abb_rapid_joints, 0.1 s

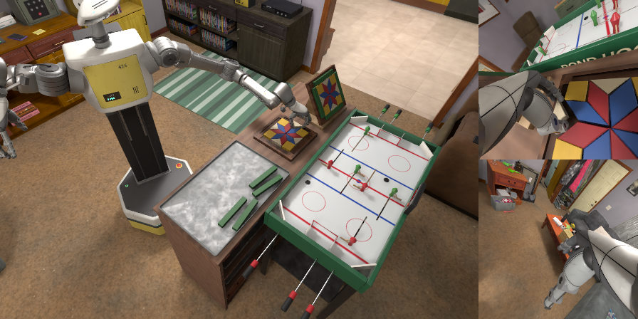R joints 90 115 -55 134 -85 89 -113, 376 -367 437, -1 0 -100, 91 -42 0, 104, tips 9 -10 133, 25 112 135, 7 113 135, -11 113 131. L joints -10 58 12 87 29 -64 53, 428 801 37, 1 1 -100, -53 -85 -1, 47, tips 13 -18 134, 26 -74 135, 7 -87 136, -11 -46 62. Torso joints 746. Base. Camera 1293 -21 1129, -56 30 -77, 46 89 0
T_ROB_R: MoveAbsJ [90.2,114.8,-54.5,133.9,-85.2,89.5,-112.6], vmax, fine, tool0;
T_ROB_R: g_MoveTo 103.7;
T_ROB_R: Set_thumb [8.8,-10.0,133.1];
T_ROB_R: Set_index [24.9,112.3,134.9];
T_ROB_R: Set_middle [6.5,112.7,135.3];
T_ROB_R: Set_ring [-11.4,113.1,131.3];
T_ROB_L: MoveAbsJ [-9.8,57.6,11.5,86.7,29.1,-63.7,53.3], vmax, fine, tool0;
T_ROB_L: g_MoveTo 46.7;
T_ROB_L: Set_thumb [13.2,-17.9,134.1];
T_ROB_L: Set_index [25.8,-74.3,135.4];
T_ROB_L: Set_middle [7.0,-87.3,135.8];
T_ROB_L: Set_ring [-11.3,-45.6,62.1];
Set_torso [745.9];
Set_base [0.0,0.0,0.0];

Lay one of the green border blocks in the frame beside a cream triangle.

T_ROB_L: MoveAbsJ [-9.7,57.7,11.5,86.6,29.5,-63.9,53.1], vmax, fine, tool0;
T_ROB_L: g_MoveTo 48.4;
T_ROB_L: Set_thumb [13.2,-17.6,134.1];
T_ROB_L: Set_index [25.8,-78.3,135.4];
T_ROB_L: Set_middle [6.4,-86.2,135.6];
T_ROB_L: Set_ring [-11.3,-44.6,66.6];
Set_base [0.0,-0.1,0.0];
